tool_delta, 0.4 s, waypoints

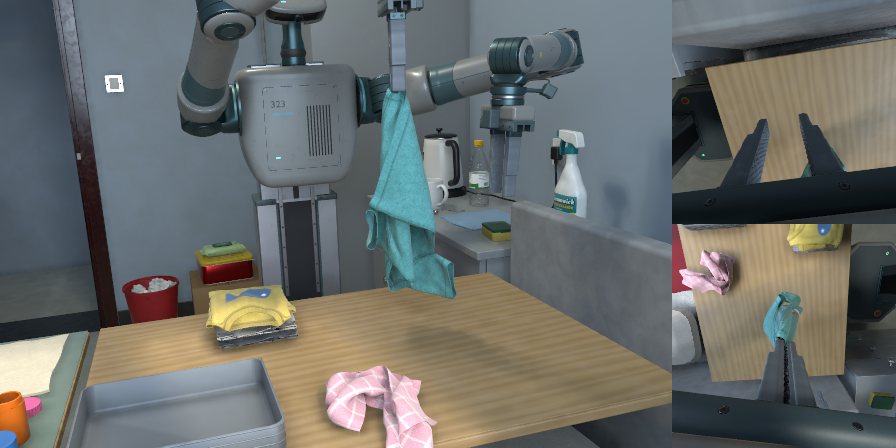R 107 16 1112, 0 100 0, -6 0 100, 3. L 323 235 1242, -6 100 -2, 27 0 -96, 41. Base. Camera 478, -1 23 97, 100 5 0

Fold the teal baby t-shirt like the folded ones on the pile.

R506497500500500531503 L492501498499487499503 B500500500
